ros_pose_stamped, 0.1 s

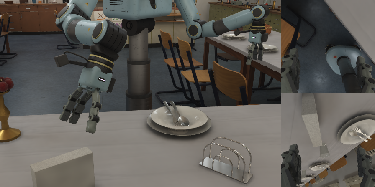R 425 -751 210, 1 -53 -85, 95 -26 18, 104. L 501 241 183, 0 0 -100, 0 -100 0, 104. Camera 923 -1138 518, -59 73 -34, 78 62 0
right_pose: {position: {x: 0.4249, y: -0.7512, z: 0.2099}, orientation: {x: 0.779, y: 0.563, z: -0.155, w: 0.228}}
right_gripper: {position: 0.1040}
left_pose: {position: {x: 0.5014, y: 0.2408, z: 0.1830}, orientation: {x: 1.000, y: 0.000, z: 0.000, w: 0.000}}
left_gripper: {position: 0.1040}

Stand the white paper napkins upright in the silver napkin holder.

right_pose: {position: {x: 0.4151, y: -0.7318, z: 0.1703}, orientation: {x: 0.775, y: 0.567, z: -0.206, w: 0.190}}
left_pose: {position: {x: 0.5012, y: 0.2409, z: 0.1830}, orientation: {x: 1.000, y: 0.000, z: 0.000, w: 0.000}}
